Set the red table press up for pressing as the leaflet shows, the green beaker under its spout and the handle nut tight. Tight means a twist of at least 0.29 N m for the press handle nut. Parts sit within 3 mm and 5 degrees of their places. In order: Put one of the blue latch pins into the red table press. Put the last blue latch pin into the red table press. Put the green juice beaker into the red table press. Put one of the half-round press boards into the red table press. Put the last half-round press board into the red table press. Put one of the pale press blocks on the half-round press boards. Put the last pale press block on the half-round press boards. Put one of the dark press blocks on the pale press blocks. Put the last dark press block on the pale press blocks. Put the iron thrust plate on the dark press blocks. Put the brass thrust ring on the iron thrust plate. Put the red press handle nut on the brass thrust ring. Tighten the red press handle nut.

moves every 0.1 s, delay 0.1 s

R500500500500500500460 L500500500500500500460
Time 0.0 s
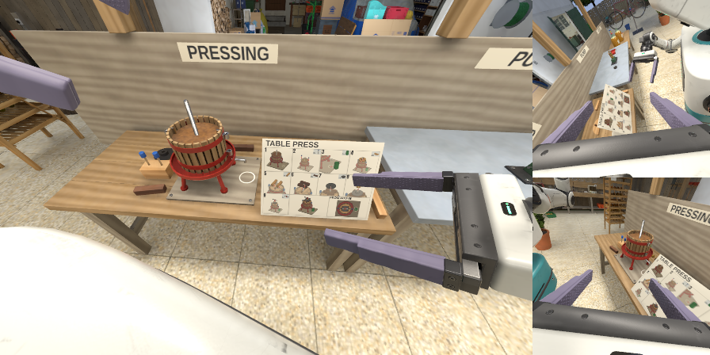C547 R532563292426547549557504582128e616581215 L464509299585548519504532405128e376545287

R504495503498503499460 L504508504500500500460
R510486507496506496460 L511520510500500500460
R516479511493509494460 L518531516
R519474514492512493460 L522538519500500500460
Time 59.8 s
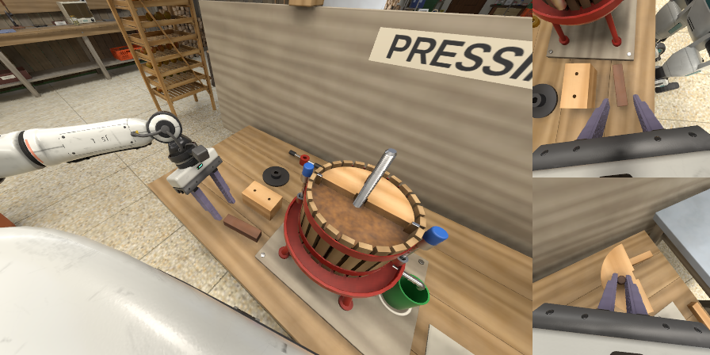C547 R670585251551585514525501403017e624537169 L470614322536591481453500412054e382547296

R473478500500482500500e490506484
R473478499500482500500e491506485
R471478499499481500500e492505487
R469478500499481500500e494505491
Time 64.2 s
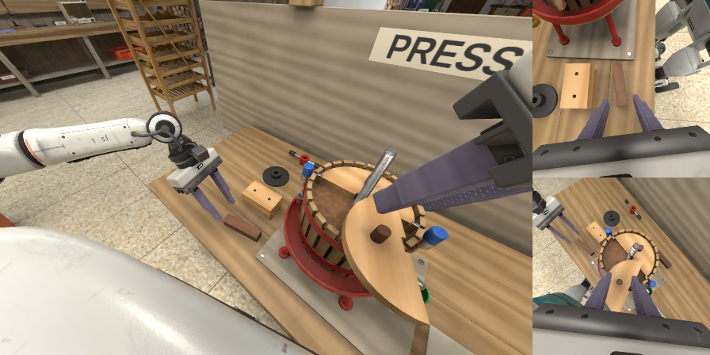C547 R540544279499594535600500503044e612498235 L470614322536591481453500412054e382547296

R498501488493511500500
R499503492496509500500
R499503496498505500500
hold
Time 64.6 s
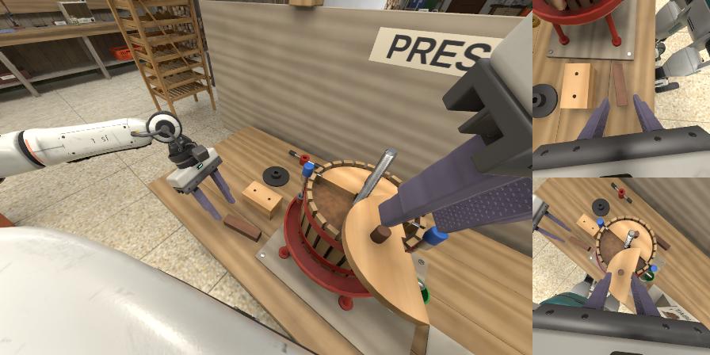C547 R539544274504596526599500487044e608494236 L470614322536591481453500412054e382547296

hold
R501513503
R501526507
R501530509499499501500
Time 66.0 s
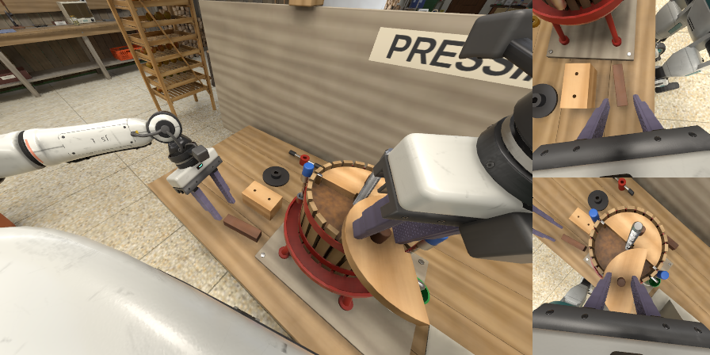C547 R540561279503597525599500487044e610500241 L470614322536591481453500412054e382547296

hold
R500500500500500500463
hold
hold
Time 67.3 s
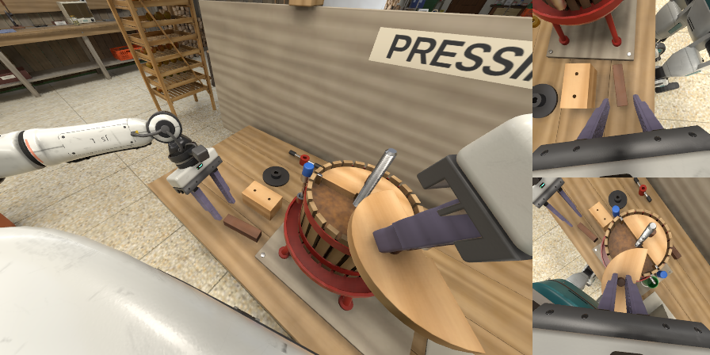C547 R537553272496597526599500514017e612500237 L470614322536591481453500412054e382547296

R493500500500482500500
R493500505500482500500
R494500509500482500500
R495501510500482500500
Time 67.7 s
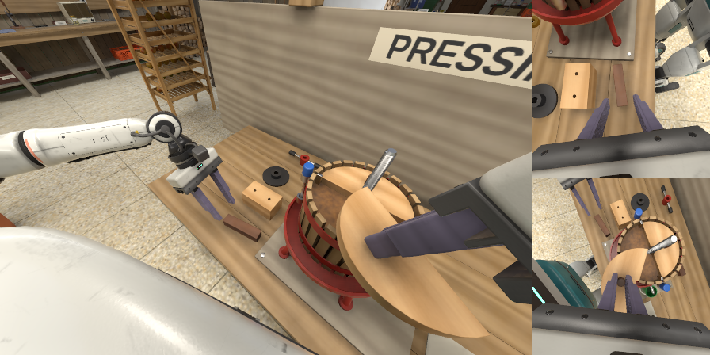C547 R534553272489597523591500541017e612504240 L470614322536591481453500412054e382547296

R495501510500483500500
R495501511501483500500
R496502514501482500500
R500503517500482500500
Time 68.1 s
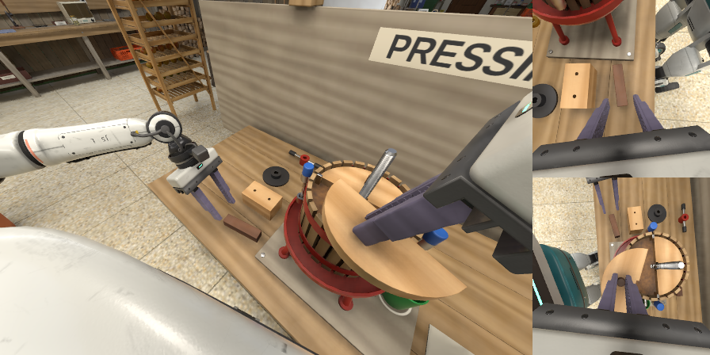C547 R532553276484597520577500564017e612509244 L470614322536591481453500412054e382547296

R503504521500483500500e500512507
R506505523500484500500e500512506
R508506521501488500500e501511504
R511507519501494500500
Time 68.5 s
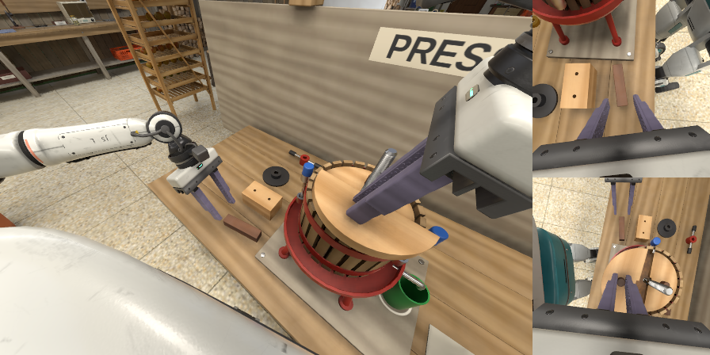C547 R533555285479597514558501582017e612514248 L470614322536591481453500412054e382547296

R510505514
R506502506
hold
hold
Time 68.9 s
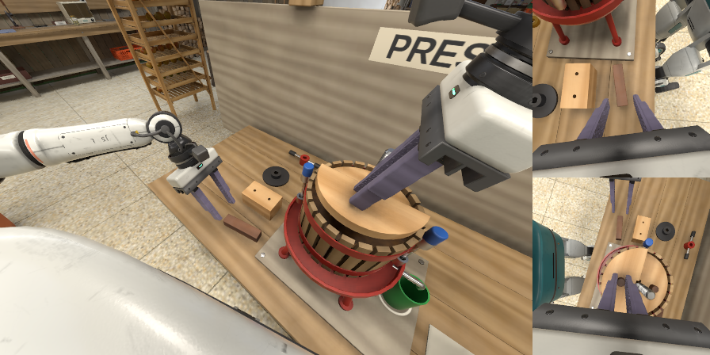C547 R536557291478597513553500585017e613518248 L470614322536591481453500412054e382547296

hold
R499504500
R498508500
R499509500
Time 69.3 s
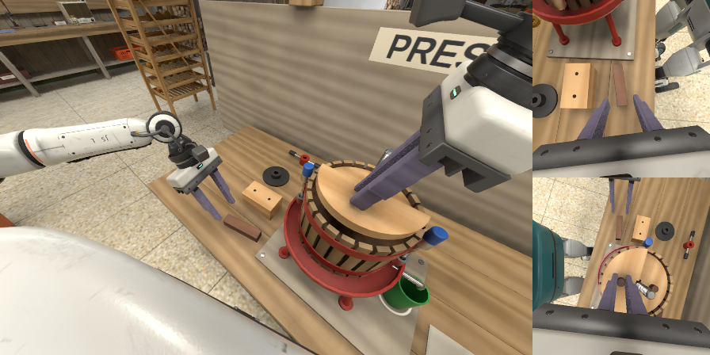C547 R536558291478597514553500585017e613518248 L470614322536591481453500412054e382547296

R499509500
R500510500
R500510500
R500509500
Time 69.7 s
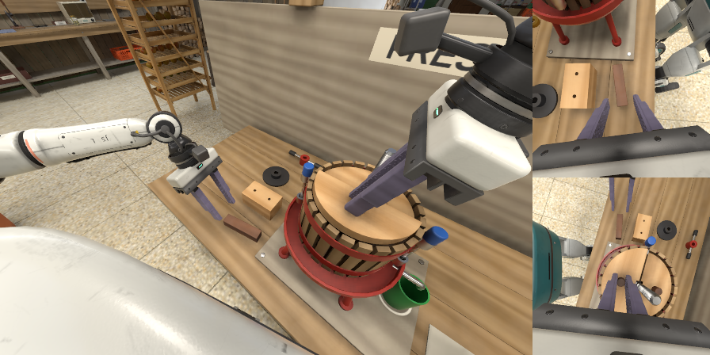C547 R536562291478597514553500585017e614520248 L470614322536591481453500412054e382547296

R500509500499500499500
R500509500
R500508500
R500505500
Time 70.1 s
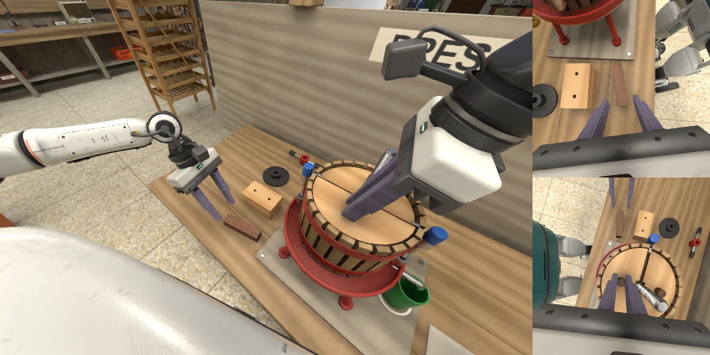C547 R536567291479597513553500585017e614522249 L470614322536591481453500412054e382547296

hold
hold
R500500500500500500517
hold
hold
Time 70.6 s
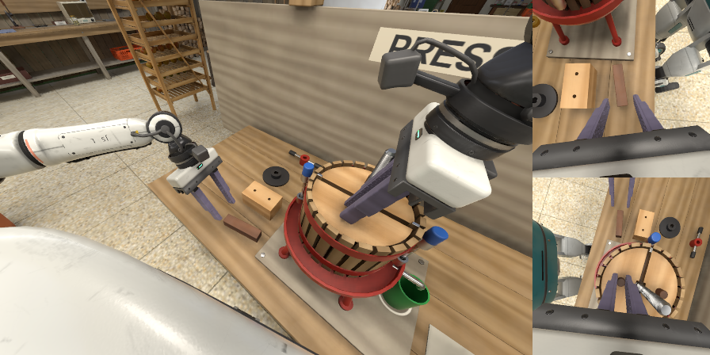C547 R536568291479597513553500585017e614523249 L470614322536591481453500412054e382547296

hold
R501498499
R503487498
R507476496500501500500
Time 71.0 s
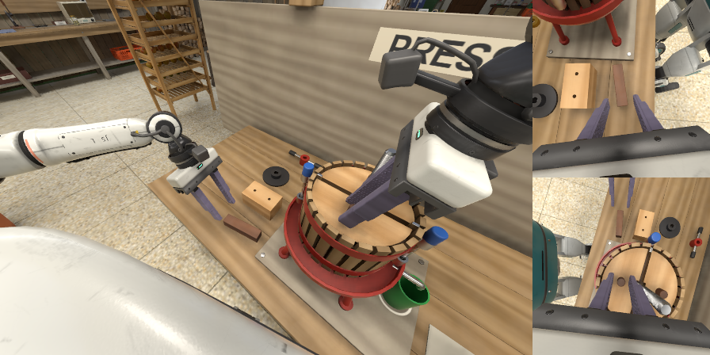C547 R536568291479597513553500585034e614523248 L470614322536591481453500412054e382547296

R513476494501506500500
R519482494501512501500
R523489494501516501500
R524494494500518501500
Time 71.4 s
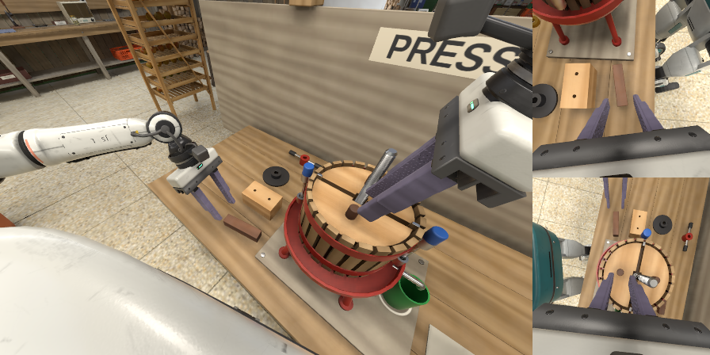C547 R541558289480597516561500579034e617519243 L470614322536591481453500412054e382547296

R525497493500518501500
R526499493501518501500
R527500494501519501500
R528500494501519500500
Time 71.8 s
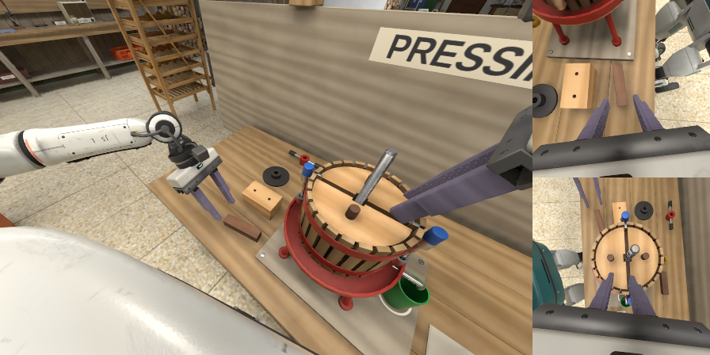C547 R552557286483596523580500559034e623519233 L470614322536591481453500412054e382547296

R529501494501519500500e510500472
R530502493501519500500
R530503493501518500500
R530504494501518500500
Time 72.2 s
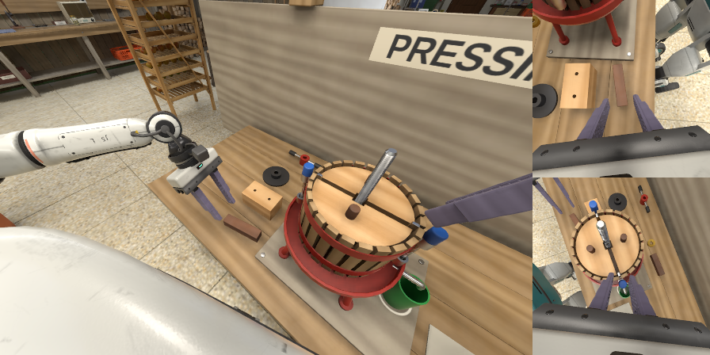C547 R565557283490595528594500533034e627520221 L470614322536591481453500412054e382547296

R531505494501519500500
R532505493501519500500
R533506493502519500500
R533507493501518499500
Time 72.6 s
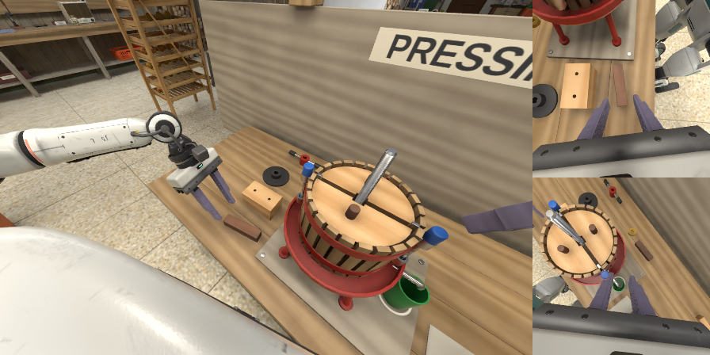C547 R579559281498595532600500505034e630523210 L470614322536591481453500412054e382547296

R533508493501518499500
R533508493501519499500
R534509493502519499500
R535509493502519499500
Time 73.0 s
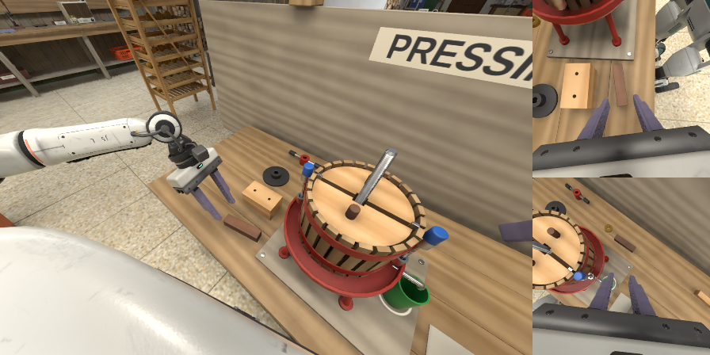C547 R594562277508594533597500477034e631527200 L470614322536591481453500412054e382547296

R535510493501519499500
R535511493501519499500
R535512492501518499500
R535513492501518499500
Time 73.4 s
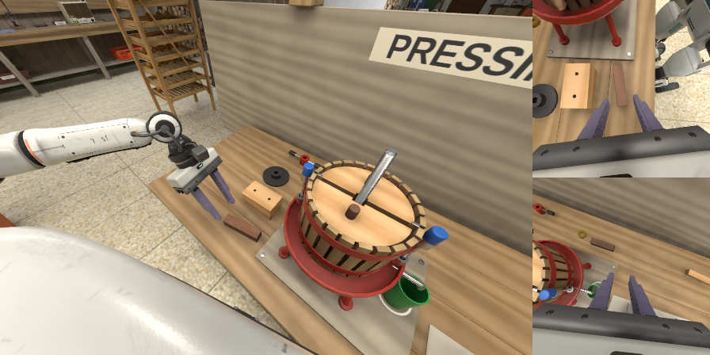C547 R609567274518593532587500450034e631531191 L470614322536591481453500412054e382547296

R535513492501519498500
R535513492501519498500
R535513492501519499500
R535514492501519499500
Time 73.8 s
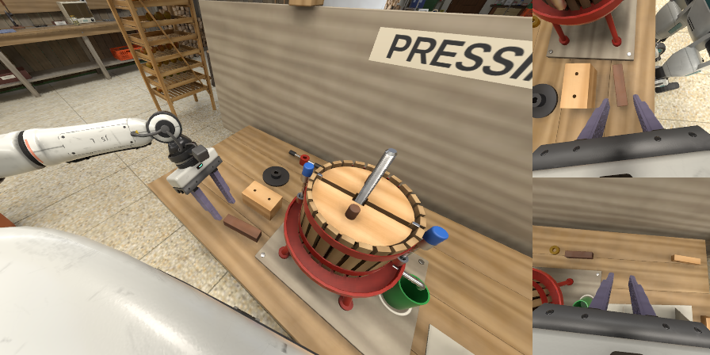C547 R625573271528592526569500428034e630534186 L470614322536591481453500412054e382547296

R534515492501519498500
R534515491501518498500
R534515491501518498500
R533516491501519498500
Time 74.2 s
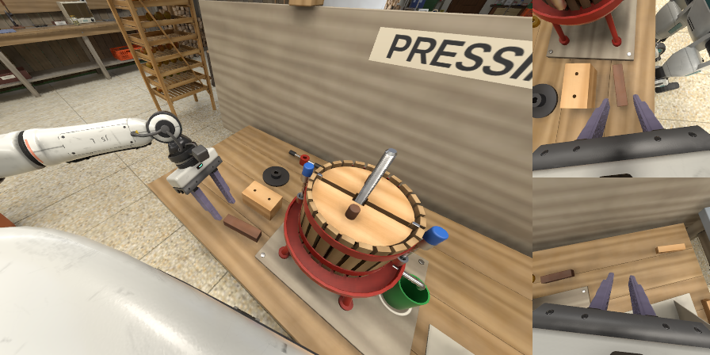C547 R640579267536592518546500411034e629535183 L470614322536591481453500412054e382547296

R533516492500519498500
R533516492500518498500
R532517491500518498500
R531518491500519498500e501499507 Le500501500
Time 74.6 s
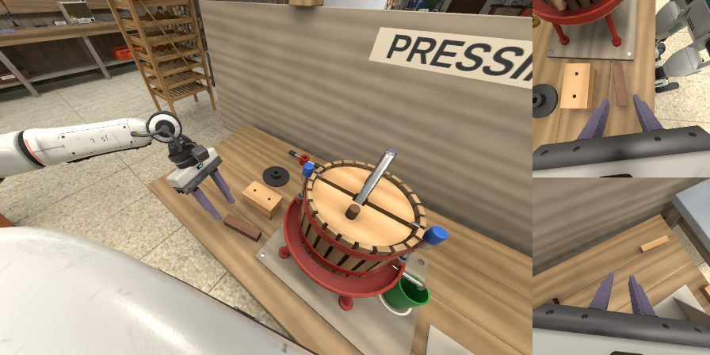C547 R655586263542591507518500402034e629536184 L470614322536591481453500412054e382547296

R531518491500519498500
R531517491500518498500
R530518491500518498500
R529518491500519497500
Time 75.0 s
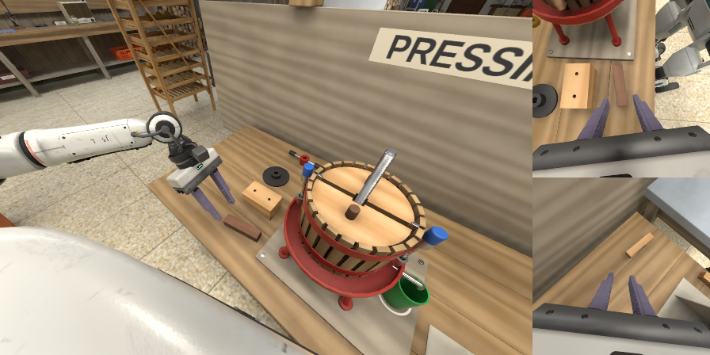C547 R669595259544590495490499401034e630537188 L470614322536591481453500412054e382547296

R528518491500519498500
R527518491500518498500
R527519491500518498500
R526519491499518498500
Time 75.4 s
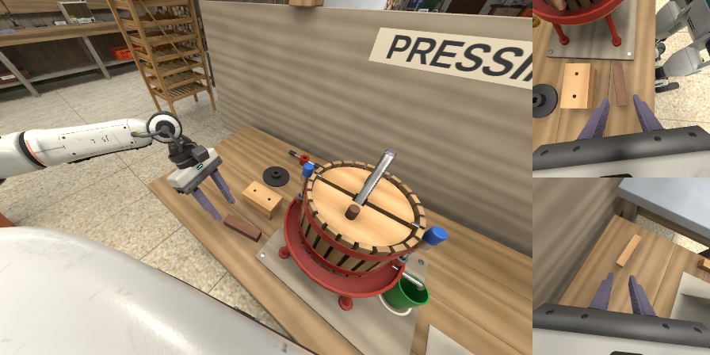C547 R681603255543588482461500408034e631539195 L470614322536591481453500412054e382547296

R524518491499518498500
R522518492499518498500e499504528
R519515493500515498500
R514510495500511499500
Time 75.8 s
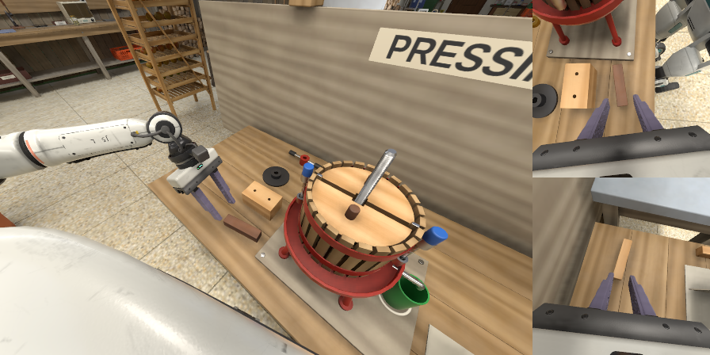C547 R692612251538587469437499422034e631541207 L470614322536591481453500412054e382547296

R508506497500506499500
hold
hold
hold
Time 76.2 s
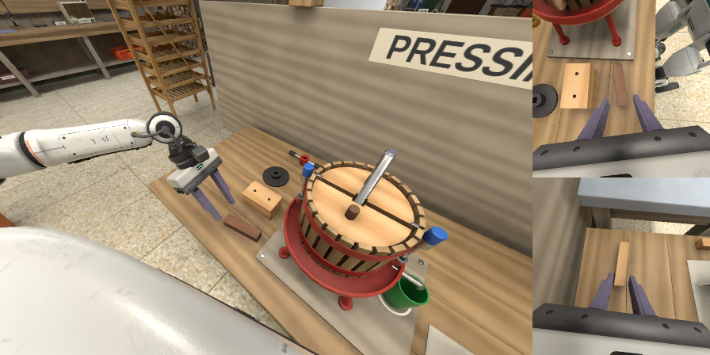C547 R696615250535587465429500430034e631543213 L470614322536591481453500412054e382547296

R505511495500500500520
R511522490
R513527489499500500500
R512526490
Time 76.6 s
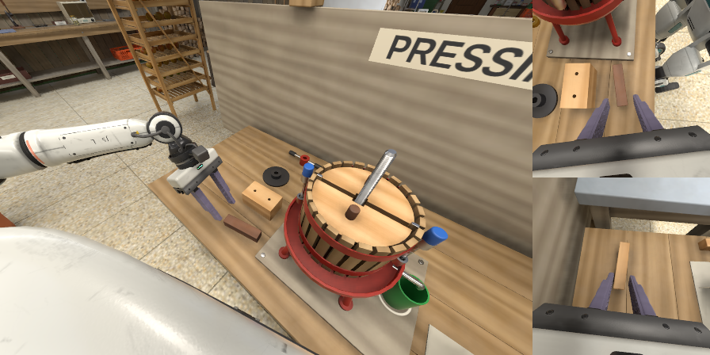C547 R699619247535587465429500430034e630545213 L470614322536591481453500412054e382547296

R509522491
R507516493
R504509497
hold
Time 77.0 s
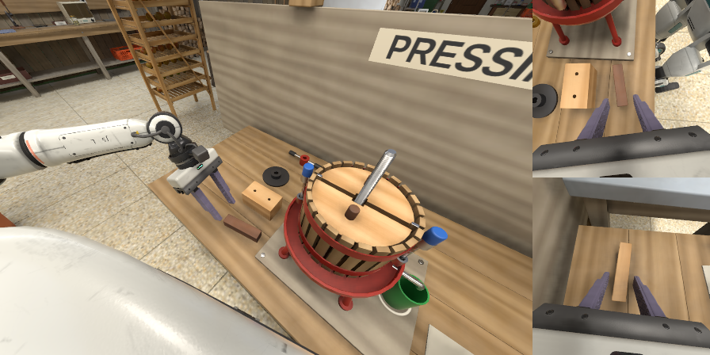C547 R703629243535586464429499430054e629549216 L470614322536591481453500412054e382547296

hold
hold
R500500499500500500460
R500500500500500500460
R500500500500500500460
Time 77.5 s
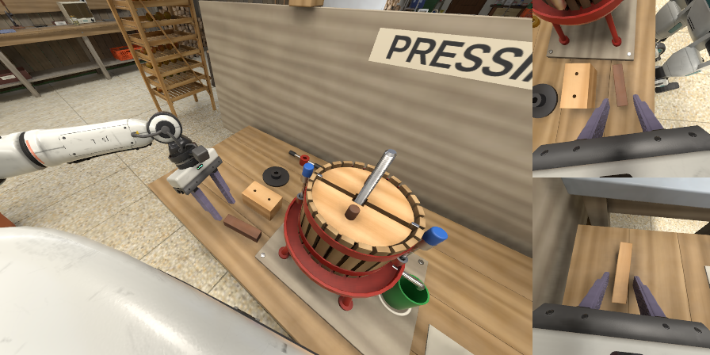C547 R703630243535586464429500430054e629549216 L470614322536591481453500412054e382547296

hold
R500500500500500500460
R500500500500500500470
R499498500
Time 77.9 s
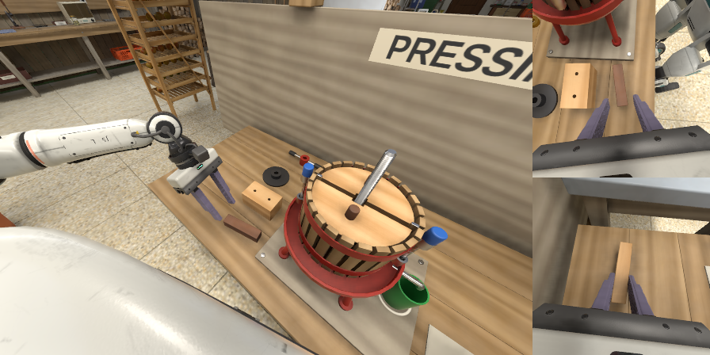C547 R703630243535586464429500430029e629549216 L470614322536591481453500412054e382547296

R495488502500498500500
R489477505500496500500
R476475510500491500500
R463479515500487500500
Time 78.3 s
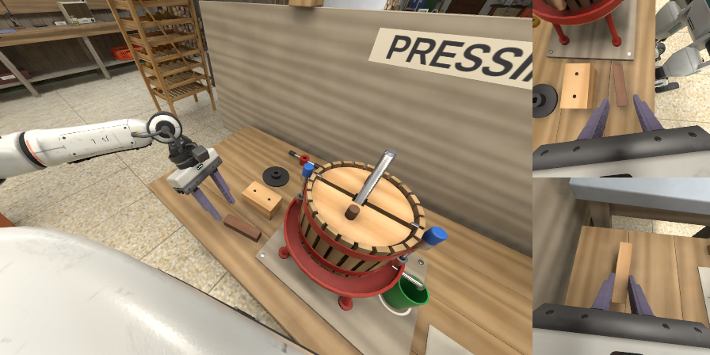C547 R699623245537586466433500426029e630547211 L470614322536591481453500412054e382547296

R458480520500485500500
R458480525500484501500
R459480529500485501500
R460479531500486501500
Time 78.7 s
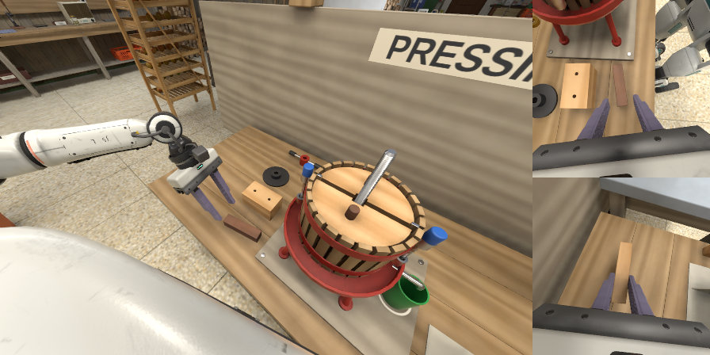C547 R681614254545586476452501412029e631542200 L470614322536591481453500412054e382547296

R461479533499486501500
R463479535499486501500e501492515
R464480536500486500500
R464479536500486500500
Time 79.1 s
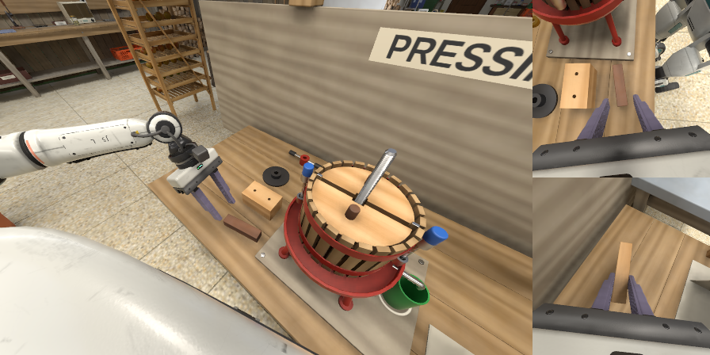C547 R665605269548586486472500404029e631539203 L470614322536591481453500412054e382547296

R465480536500487500500
R466480538500487500500
R465480538500487501500
R465480537500487501500
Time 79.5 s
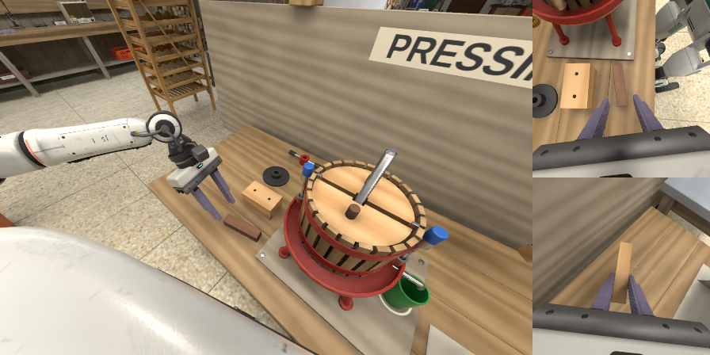C547 R649596285550586496492500400029e631537213 L470614322536592481453500412054e382547296

R466479538500488500500
R466480538500488500500e491489530
R465480537500488500500
R465479536501488500500
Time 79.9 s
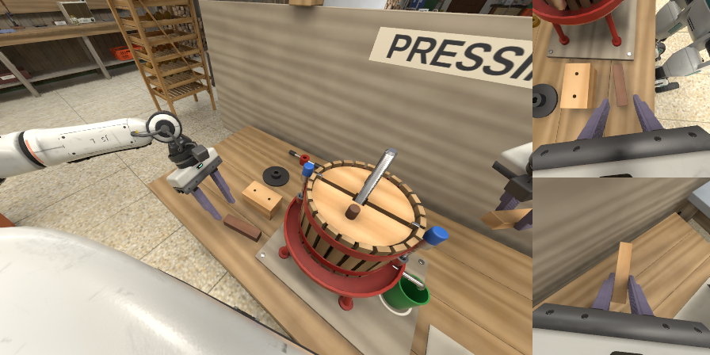C547 R634587302550587505511500401029e627534227 L470614322536592481453500412054e382547296

R464480536501488500500
R464480536500488500500
R463480535500488500500
R461479534501487500500
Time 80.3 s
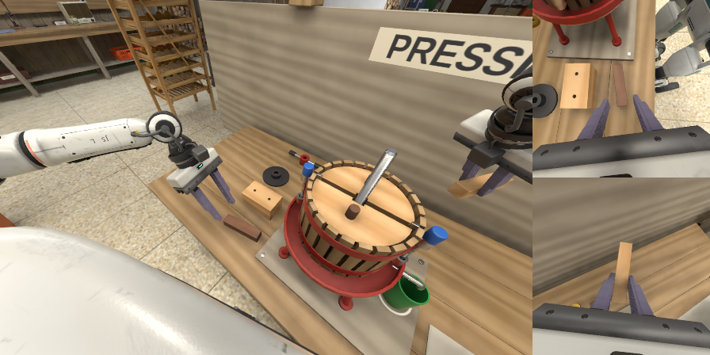C547 R618578318548587514529499404029e621529240 L470614322536592481453500412054e382547296

R460480532501487500500
R459480529500488500500
R456480526500488500500
R454480522501488500500
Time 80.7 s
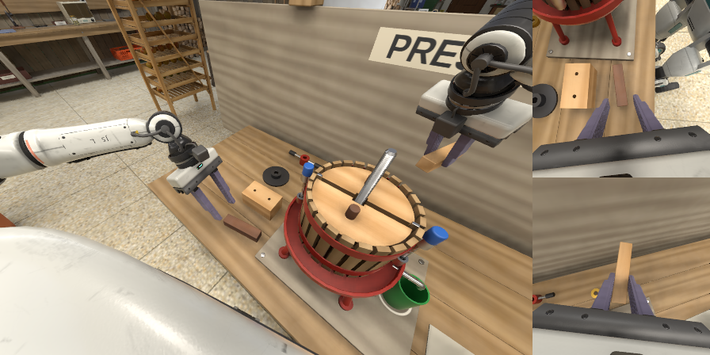C547 R599569331544587522546499411029e611525253 L470614322536592481453500412054e382547296

R452481516501488500500e478484516
R450483510501489500500e478477512
R449484502500490500500e479479510
R448486494500490500500e481481507
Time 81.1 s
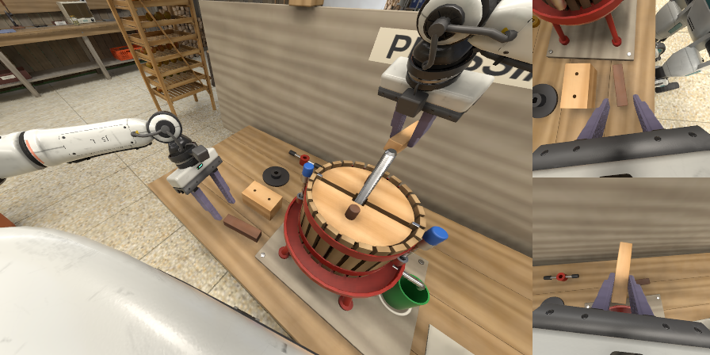C547 R578561337540586531561500421029e601518260 L470614322536591481453500412054e382547296

R450489487500491500500e483479503
R451490480500492500500e484477500
R454492474500493501500e486477498
R457495469499494501500e486477496
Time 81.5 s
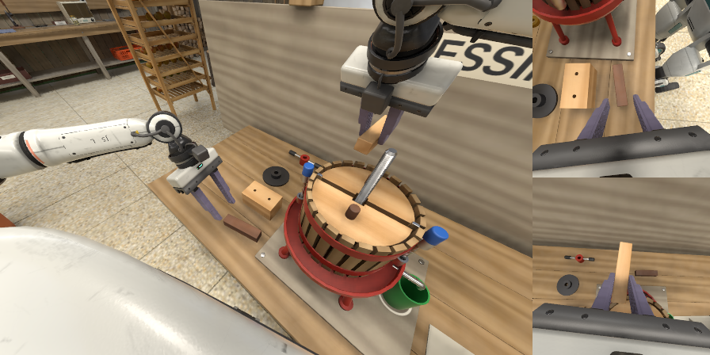C547 R556556330536586536571500430029e593508262 L470614322536591481453500412054e382547296

R461497465499496501500e486476495
R463499463500497500500e486480496
R466500461500497500500e485478493
R471501461499498500500e486479492
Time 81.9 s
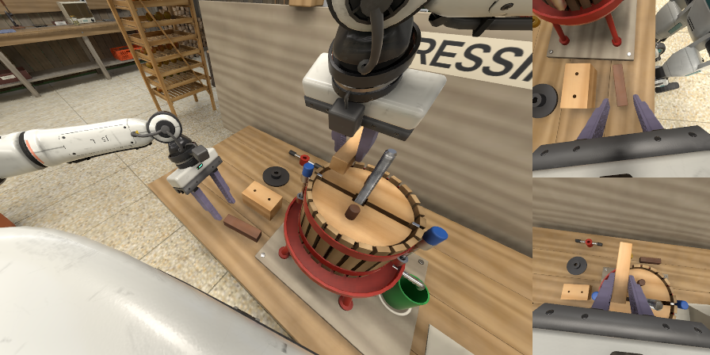C547 R538555315533586539576500434029e586498260 L470614322536591481453500412054e382547296

R486504467499499500500
R501507476
R506505487
hold
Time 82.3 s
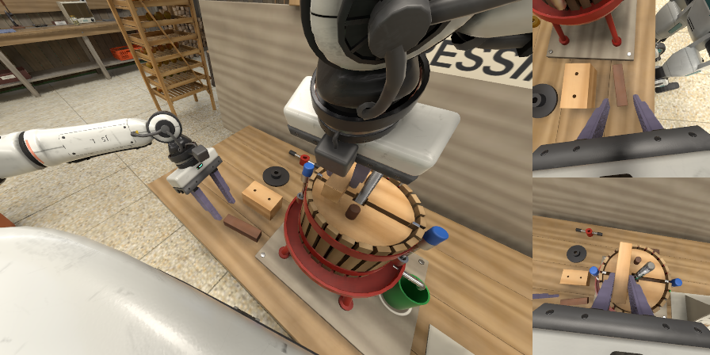C547 R534557302533586539577500436029e584493257 L470614322536591481453500412054e382547296

hold
hold
R500507500500499500500
R500513501
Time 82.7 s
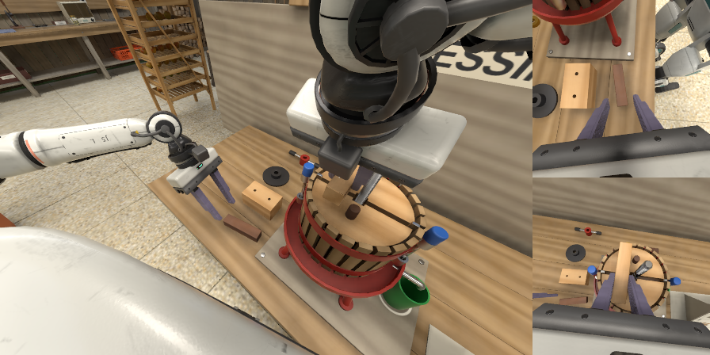C547 R534558302532586538577500436029e585493257 L470614322536591481453500412054e382547296

R500514501500499500500
R500513500500499500500
R500511500
R500509500
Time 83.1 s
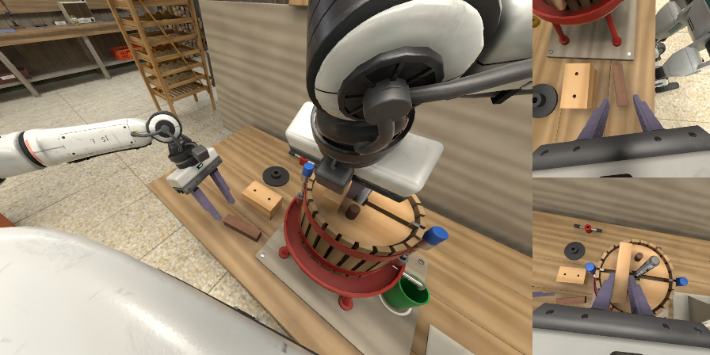C547 R534564302532586539578500437029e585495259 L470614322536591481453500412054e382547296

hold
R500501500
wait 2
R500501500500500500510
R500501500500500500507
hold
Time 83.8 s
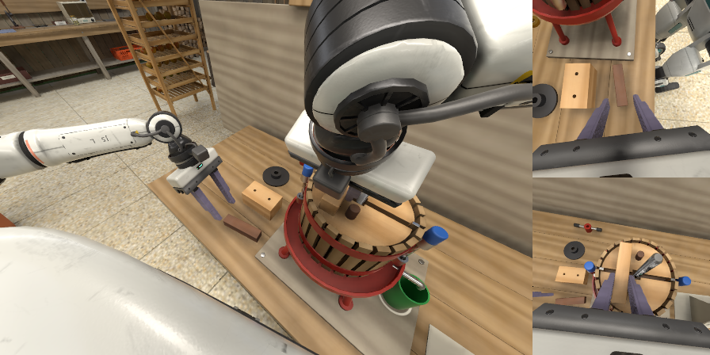C547 R534565302532586539578500437029e585496259 L470614322536591481453500412054e382547296

hold
R498494497
R493482492
R491472492
